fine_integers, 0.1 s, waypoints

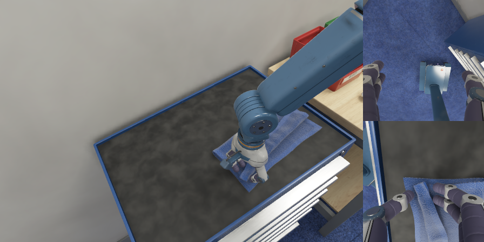R 466 -399 995, -1 0 -100, 78 -62 -1, 31, tips 0 -25 145, 12 24 147, -12 23 146. L 661 225 1215, 1 0 -100, 0 -100 0, 126, tips 0 75 145, 12 -74 147, -12 -74 147. Camera 484 -80 1584, 26 -60 -76, -96 -25 -13
46622,-39910,99498,-28228,-13671,61,3116,0,-2463,14545,1151,2379,14682,-1152,2349,14647,66142,22459,121488,31410,-19,83,12610,0,7515,14544,1152,-7409,14653,-1151,-7409,14653

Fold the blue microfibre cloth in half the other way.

46042,-39469,100001,-28230,-13683,82,3039,0,-2505,14532,1151,2366,14691,-1152,2388,14679,66219,22464,121500,31407,-18,48,12610,0,7515,14544,1151,-7409,14653,-1152,-7409,14653
